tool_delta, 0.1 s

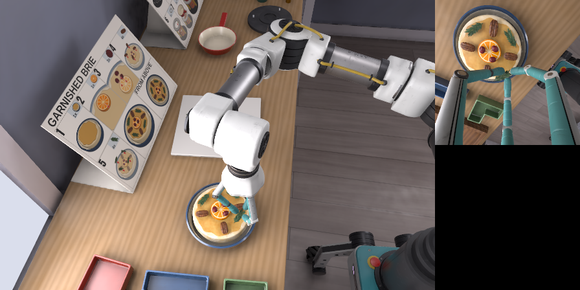R 23 753 344, 0 100 0, 99 0 -13, 15, tips 0 -13 199, 11 7 199, -12 7 199. Camera 841, -4 81 58, 100 5 0

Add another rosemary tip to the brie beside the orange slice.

R499501500500499501486t500504499i496498499m505496499
